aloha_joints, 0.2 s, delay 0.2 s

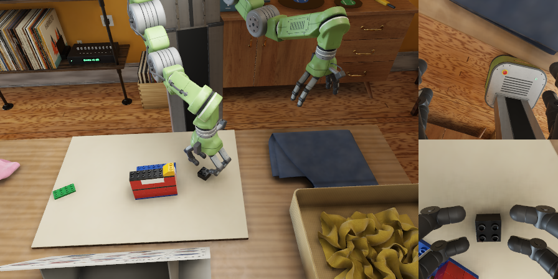R joints -13 21 18 68 130 135 103, 564 -83 43, 0 0 -100, 77 64 0, 41, tips 19 -29 131, 18 29 131, -18 28 130, -18 -29 130. L joints 21 -28 82 62 113 156 -166, 427 327 143, 0 0 -100, 20 -98 0, 126, tips 18 74 147, 18 -74 147, -18 -74 147, -18 74 147. Torso joints 726. Base. Camera 1218 -214 824, -69 15 -71, 23 97 -2
[0.361, -0.491, 1.437, 1.076, 1.974, 2.727, -2.898, 1.00, 0.018, 0.074, 0.147, 0.018, -0.074, 0.147, -0.018, -0.074, 0.147, -0.018, 0.074, 0.147, -0.231, 0.363, 0.307, 1.180, 2.267, 2.352, 1.802, 0.33, 0.019, -0.029, 0.131, 0.018, 0.029, 0.131, -0.018, 0.028, 0.130, -0.018, -0.029, 0.130, 0.726, 0.000, 0.000, 0.000]

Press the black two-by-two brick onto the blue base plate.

[0.361, -0.489, 1.433, 1.077, 1.975, 2.725, -2.896, 1.00, 0.018, 0.074, 0.147, 0.018, -0.074, 0.147, -0.018, -0.074, 0.147, -0.018, 0.074, 0.147, -0.231, 0.371, 0.262, 1.171, 2.324, 2.268, 1.849, 0.33, 0.019, -0.029, 0.130, 0.018, 0.029, 0.131, -0.018, 0.028, 0.131, -0.018, -0.029, 0.130, 0.727, 0.000, 0.000, 0.000]
